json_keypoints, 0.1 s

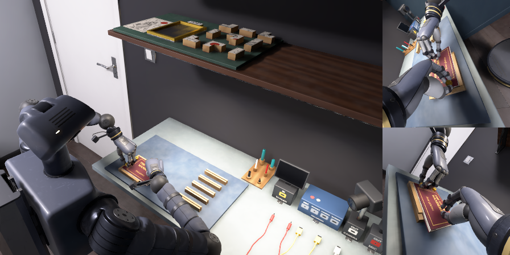R 460 130 55, 29 47 -84, 43 72 55, 3, tips 15 38 124, 23 56 126, 6 56 125, -10 40 66, -22 39 59. L 420 251 53, 0 0 -100, -28 96 0, 11, tips 16 -33 124, 24 -59 125, 6 -58 125, -10 -42 56, -22 -42 51. Base. Camera -145 -678 1002, 60 56 -57, 69 -72 3
{"right": {"points": [425.6, 74.4, 154.9, 454.9, 122.0, 48.1, 465.1, 138.8, 60.9], "thumb": [15.0, 37.7, 123.8], "index": [23.5, 56.1, 125.5], "middle": [6.4, 56.2, 125.2], "ring": [-9.7, 40.2, 66.3], "little": [-21.6, 39.2, 59.3]}, "left": {"points": [419.6, 251.0, 172.5, 415.8, 265.8, 52.5, 424.3, 236.5, 52.5], "thumb": [16.0, -32.7, 123.9], "index": [23.9, -58.5, 125.5], "middle": [6.0, -58.0, 124.9], "ring": [-9.6, -42.1, 56.3], "little": [-21.8, -41.6, 50.7]}, "base": [0.0, 0.0, 0.000]}

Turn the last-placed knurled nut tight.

{"right": {"points": [426.5, 74.3, 151.0, 453.5, 118.1, 41.3, 467.8, 141.6, 59.1], "thumb": [14.1, 28.2, 125.7], "index": [23.6, 55.9, 125.3], "ring": [-10.2, 40.2, 66.1], "little": [-21.3, 38.5, 59.3]}, "left": {"points": [419.5, 251.3, 172.3, 421.4, 261.2, 52.3, 418.5, 241.4, 52.3], "thumb": [15.8, -45.5, 119.9], "index": [22.1, -51.2, 122.6], "middle": [5.8, -51.9, 122.2], "ring": [-9.7, -42.3, 56.2], "little": [-21.2, -40.8, 51.1]}, "base": [-0.2, 0.0, 0.000]}
